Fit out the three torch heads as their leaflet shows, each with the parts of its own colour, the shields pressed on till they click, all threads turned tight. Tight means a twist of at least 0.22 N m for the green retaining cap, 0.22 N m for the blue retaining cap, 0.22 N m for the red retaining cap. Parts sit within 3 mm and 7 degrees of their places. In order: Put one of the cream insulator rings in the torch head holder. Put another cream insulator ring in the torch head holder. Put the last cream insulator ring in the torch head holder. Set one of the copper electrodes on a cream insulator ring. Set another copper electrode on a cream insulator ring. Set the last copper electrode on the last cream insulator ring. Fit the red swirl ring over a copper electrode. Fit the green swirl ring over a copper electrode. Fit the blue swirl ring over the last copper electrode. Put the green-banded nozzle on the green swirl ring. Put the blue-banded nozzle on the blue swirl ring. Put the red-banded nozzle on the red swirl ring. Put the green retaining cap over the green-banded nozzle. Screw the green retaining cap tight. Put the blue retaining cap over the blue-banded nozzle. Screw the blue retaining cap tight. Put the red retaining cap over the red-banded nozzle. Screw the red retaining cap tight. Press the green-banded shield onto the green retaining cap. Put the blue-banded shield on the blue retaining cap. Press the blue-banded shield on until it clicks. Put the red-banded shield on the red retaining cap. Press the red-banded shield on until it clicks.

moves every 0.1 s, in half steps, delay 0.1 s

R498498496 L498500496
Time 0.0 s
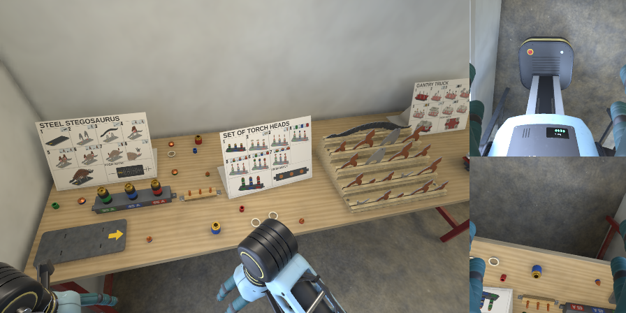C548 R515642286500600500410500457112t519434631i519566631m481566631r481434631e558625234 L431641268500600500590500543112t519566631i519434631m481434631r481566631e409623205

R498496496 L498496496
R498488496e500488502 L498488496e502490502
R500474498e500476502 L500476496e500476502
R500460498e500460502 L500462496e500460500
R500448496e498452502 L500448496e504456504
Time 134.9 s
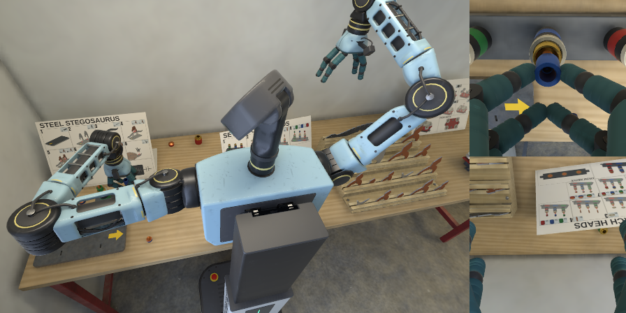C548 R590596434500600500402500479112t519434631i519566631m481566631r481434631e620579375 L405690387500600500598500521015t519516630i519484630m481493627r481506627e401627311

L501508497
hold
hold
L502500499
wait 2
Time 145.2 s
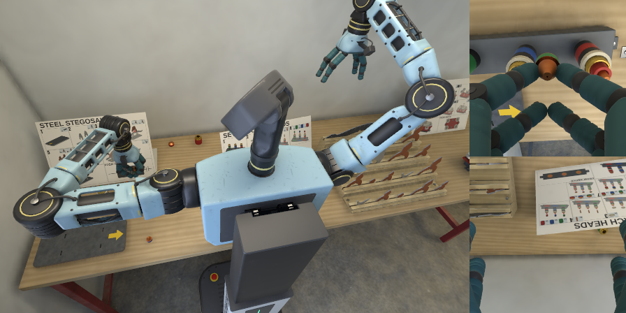C548 R590596434500600500402500479112t519434631i519566631m481566631r481434631e620579375 L410683395501600500599499515011t519514631i519486631m481492628r481508628e398629319

L386500444499492503500
L389504447499494503500
L411512457499496503500
L436520469499496503500
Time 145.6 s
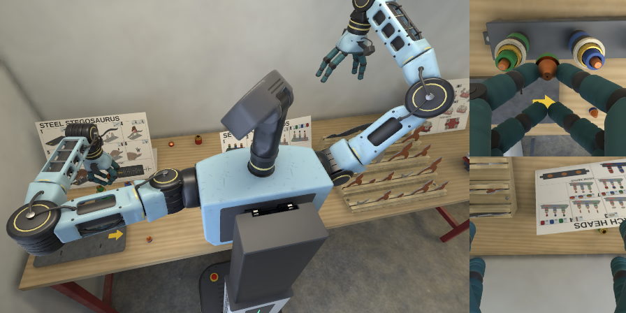C548 R590596434500600500402500479112t519434631i519566631m481566631r481434631e620579375 L391683386501600500598499519011t519514631i519486631m481492628r481508628e402626310

L466516482
L487508492
hold
hold
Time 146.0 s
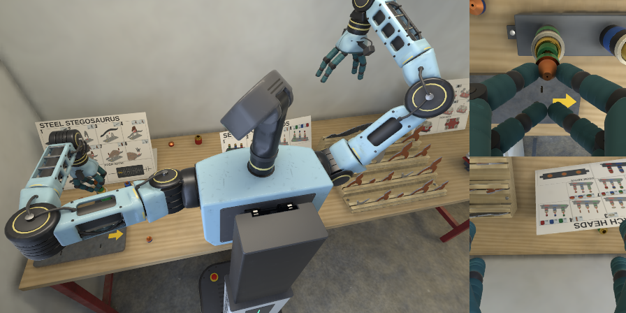C548 R590596434500600500402500479112t519434631i519566631m481566631r481434631e620579375 L380686381500600500598500521011t519514631i519486631m481492628r481508628e403625308

hold
hold
hold
L504498499
hold
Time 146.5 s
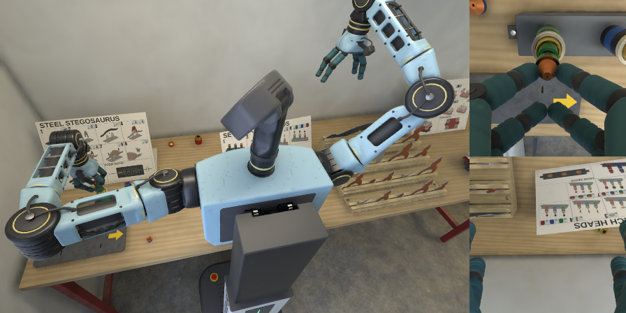C548 R590596434500600500402500479112t519434631i519566631m481566631r481434631e619579375 L380686381500600500598500521011t519514631i519486631m481492628r481508628e403625308

hold
hold
L502500499
L500502500
L500508500
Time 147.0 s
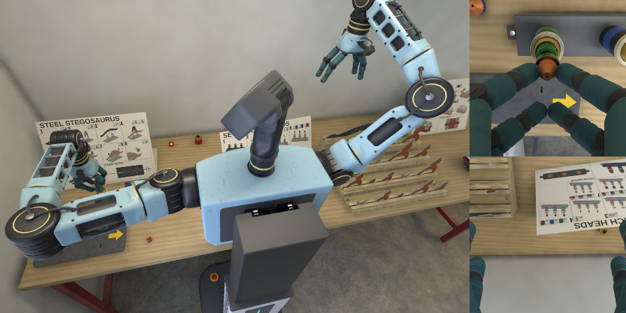C548 R590596434500600500402500479112t519434631i519566631m481566631r481434631e620579375 L381686381500600500598500521011t519514631i519486631m481492628r481508628e403625308

L502514499
L502516499
L503516498
L503514498e498510501
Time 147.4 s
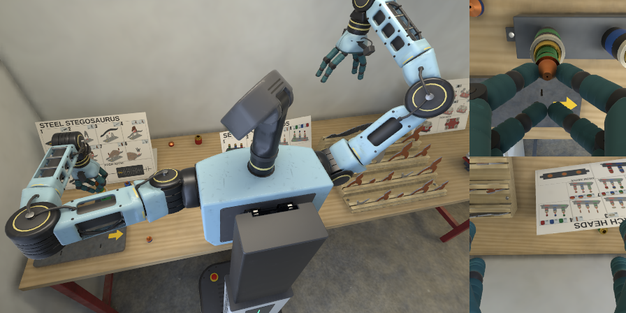C548 R590596434500600500402500479112t519434631i519566631m481566631r481434631e620579375 L381688381500600500598500521011t519514631i519486631m481492628r481508628e402625308

L503512498e501508497
L502506499
hold
hold
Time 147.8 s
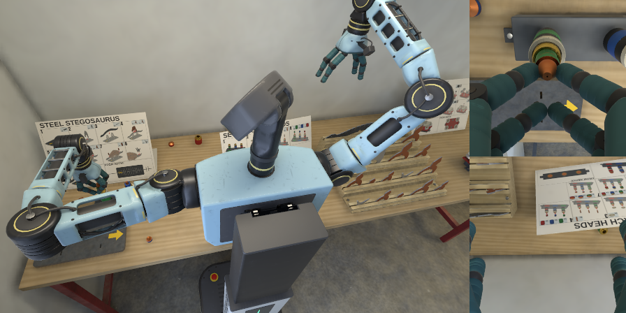C548 R590596434500600500402500479112t519434631i519566631m481566631r481434631e619579375 L381690381500600500598500521011t519514631i519486631m481492628r481508628e402626309

hold
Lt500495499i500509497
Lt500498499i500504499
Lt500501500i500499500m500499500r500501500
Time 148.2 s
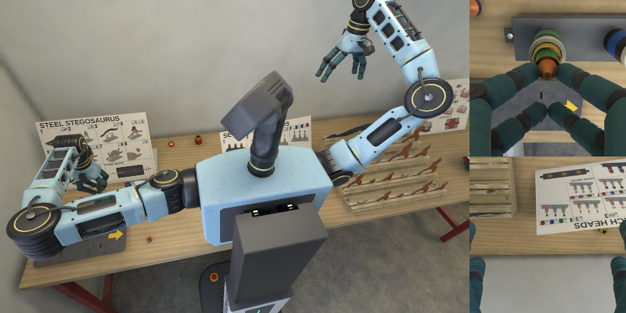C548 R590596434500600500402500479112t519434631i519566631m481566631r481434631e619579375 L381690381500600500598500521012t519514631i519486631m481492628r481508628e402626309

Lt500503500i500497500m500497500r500503500
Lt500504500i500495500m500495501r500505501
Lt500508500i500492500m500490502r500510502
Lm500489502r500511502
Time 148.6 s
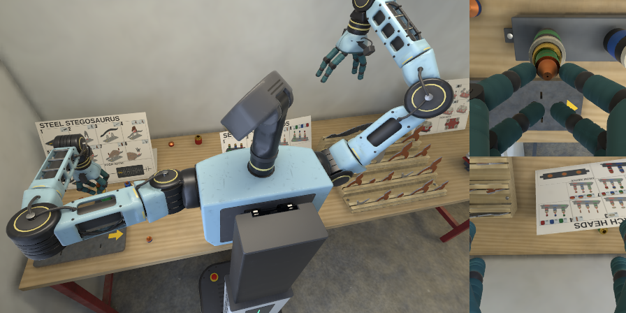C548 R590596434500600500402500479112t519434631i519566631m481566631r481434631e619579375 L381690381500600500598500521017t519517631i519483631m481490628r481510628e402626309

Lm500491502r500509502
Lm500494501r500506501
Lr500504501
hold
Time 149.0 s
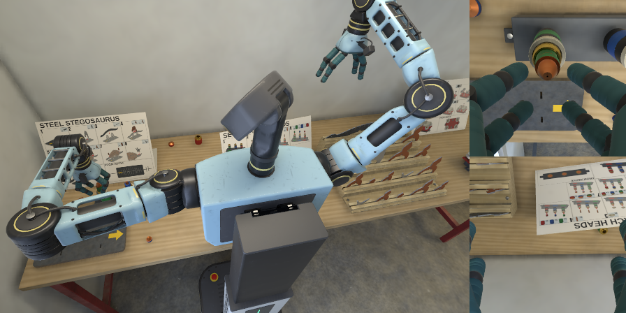C548 R590596434500600500402500479112t519434631i519566631m481566631r481434631e619579375 L381690381500600500598500521031t519523631i519476632m481478631r481522631e402626309

hold
Lm500499500
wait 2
L502482499
L502462499
L502442499
L502432499
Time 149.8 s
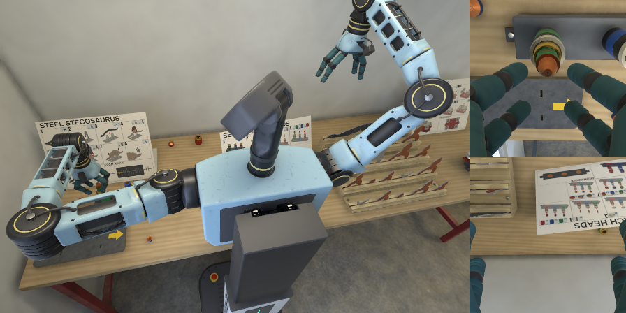C548 R590596434500600500402500479112t519434631i519566631m481566631r481434631e619579375 L381689381500600500598500521031t519523631i519476632m481477631r481523631e402626308

L502436499
L502450499
L502470499
hold
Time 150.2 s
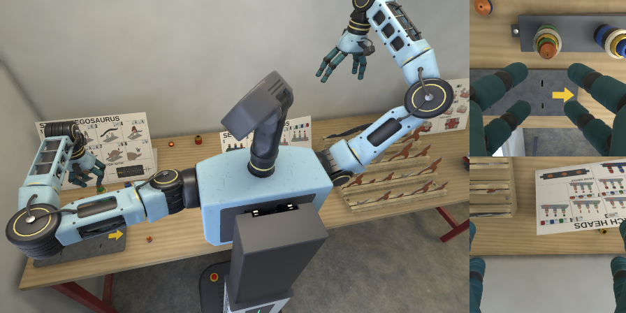C548 R590596434500600500402500479112t519434631i519566631m481566631r481434631e619579375 L381677382499600500598500521031t519523631i519476632m481477631r481523631e402626308

hold
hold
hold
B496494500
B488484500
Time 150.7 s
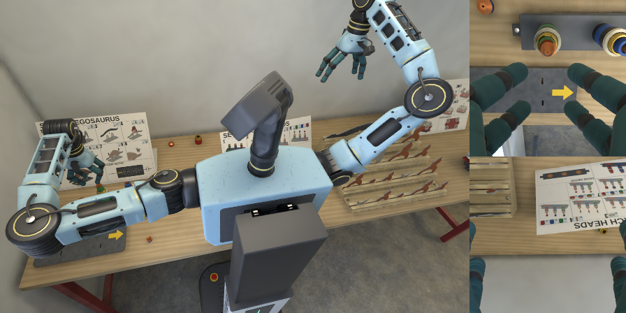C548 R590596434500600500402500479112t519434631i519566631m481566631r481434631e619579375 L381675382500600500598500521031t519523631i519476632m481477631r481523631e402626308

B479474499
B472465499
B467458499
B463453498
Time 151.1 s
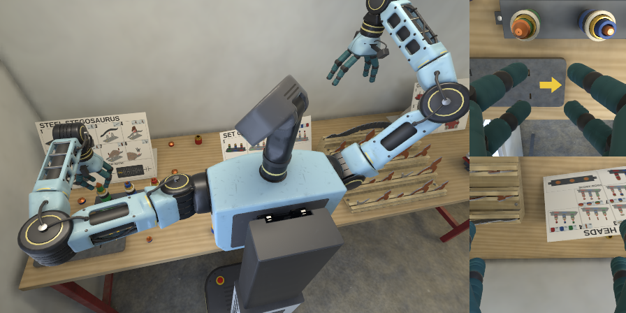C548 R601596429500600500402500479112t519434631i519566631m481566631r481434631e632580368 L392676376500600500598500521031t519523631i519476632m481477631r481523631e415626302

L500500500 B462452498
B463454499
B466457499
B471463499
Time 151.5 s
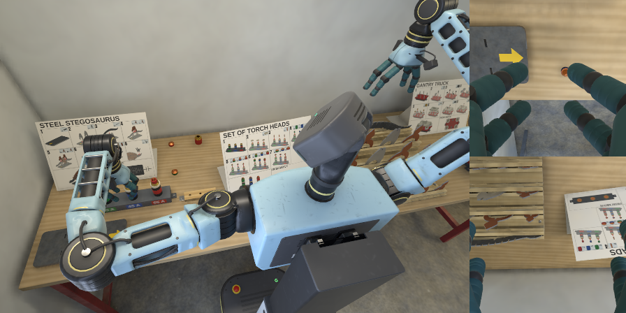C548 R626596416500600500402500479112t519434631i519566631m481566631r481434631e655579357 L417675365499600500598501521031t519523631i519476632m481477631r481523631e438626292

B478472499
B486482499
hold
hold
